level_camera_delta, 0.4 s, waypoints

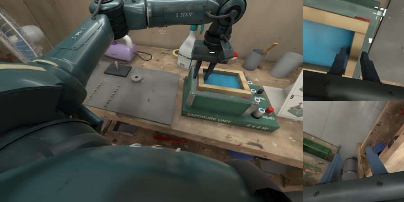R 448 265 -81, 1 100 0, -42 1 91, 50. L 189 293 372, -1 100 1, -97 -1 23, 30. Base. Head 36 50. Camera 429, 0 77 64, 100 0 0

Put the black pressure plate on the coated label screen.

R500500500501499500501 L492459505499500499500 B500500500 E499500
